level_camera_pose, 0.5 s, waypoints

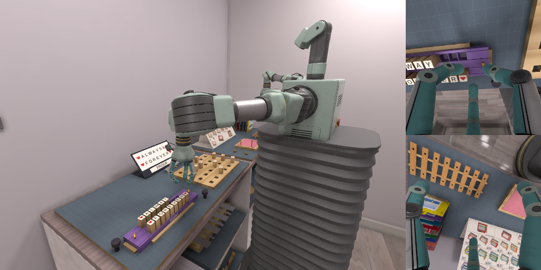R 513 213 1547, 0 100 0, -64 0 -76, 142, tips 0 -82 147, 71 41 147, -71 41 147. L -86 384 677, -4 100 -4, 15 4 99, 36, tips 0 26 147, 23 -13 146, -23 -13 147. Base. Camera 492, -1 28 96, 100 2 0
R628553637500600500436500424142t500500500i500500500m500500500 L478596419496600496515504599036t500500500i500500500m500500500 B500500500

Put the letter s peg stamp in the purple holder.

L505596450499600499443500582037
